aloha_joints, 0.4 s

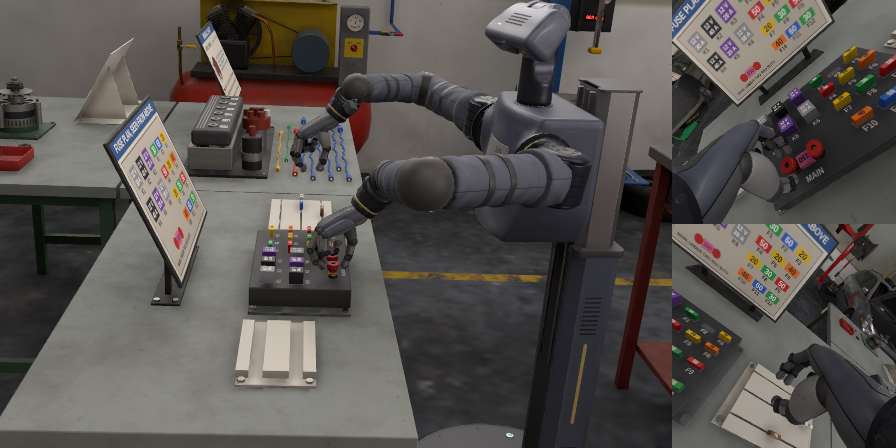R joints 96 78 -86 126 -113 74 -125, 480 -320 983, 0 0 -100, 100 -7 0, 23, tips 14 28 124, 24 66 125, 6 65 125, -10 40 66, -22 39 60. L joints 98 32 -108 126 49 -76 98, 461 56 884, 0 -1 -100, -99 11 0, 30, tips 15 -24 124, 24 -69 125, 6 -69 125, -10 -41 66, -21 -39 59. Torso joints 629. Base. Camera 657 1616 1554, -12 -93 -35, -99 11 5
[1.709, 0.557, -1.892, 2.204, 0.852, -1.324, 1.709, 0.31, 0.015, -0.024, 0.124, 0.024, -0.069, 0.125, 0.006, -0.069, 0.125, -0.010, -0.041, 0.066, -0.021, -0.039, 0.059, 1.670, 1.367, -1.506, 2.204, -1.975, 1.299, -2.182, 0.24, 0.014, 0.028, 0.124, 0.024, 0.066, 0.125, 0.006, 0.065, 0.125, -0.010, 0.040, 0.066, -0.022, 0.039, 0.060, 0.629, 0.000, 0.000, 0.000]

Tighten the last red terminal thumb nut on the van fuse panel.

[1.700, 0.268, -1.857, 1.984, 1.183, -1.793, 2.464, 0.31, 0.015, -0.025, 0.124, 0.024, -0.068, 0.125, 0.006, -0.068, 0.125, -0.010, -0.040, 0.066, -0.021, -0.039, 0.059, 1.671, 1.368, -1.505, 2.204, -1.974, 1.298, -2.183, 0.23, 0.015, 0.028, 0.124, 0.024, 0.066, 0.125, 0.006, 0.065, 0.125, -0.010, 0.040, 0.066, -0.022, 0.039, 0.059, 0.629, 0.000, 0.000, 0.000]
